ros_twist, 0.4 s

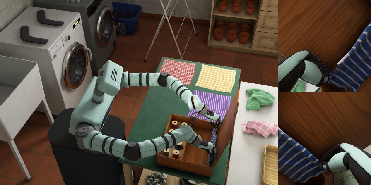R 770 -105 132, 24 0 -97, 97 -2 24, 0, tips 13 41 103, 17 52 105, 3 47 104. L 774 102 120, 24 0 -97, -97 1 -24, 0, tips 12 -31 103, 18 -39 104, 5 -43 103. Base. Camera 761 -1132 1550, -24 68 -69, 96 29 -5

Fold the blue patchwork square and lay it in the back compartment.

right_twist: {linear: {x: -0.041, y: 0.002, z: -0.038}, angular: {x: 0.01, y: 0.10, z: 0.00}}
right_gripper: {position: 0.000}
right_thumb: {thumb_x: 0.000, thumb_y: 0.000, thumb_z: 0.000}
right_index: {index_x: 0.000, index_y: 0.000, index_z: 0.000}
right_middle: {middle_x: 0.000, middle_y: 0.000, middle_z: 0.000}
left_twist: {linear: {x: -0.039, y: 0.002, z: -0.036}, angular: {x: -0.01, y: 0.09, z: 0.00}}
left_gripper: {position: 0.000}
left_thumb: {thumb_x: 0.000, thumb_y: 0.000, thumb_z: 0.000}
left_index: {index_x: 0.000, index_y: 0.000, index_z: 0.000}
left_middle: {middle_x: 0.000, middle_y: 0.000, middle_z: 0.000}
cmd_vel: {linear: {x: 0.000, y: 0.000}, angular: {z: 0.000}}
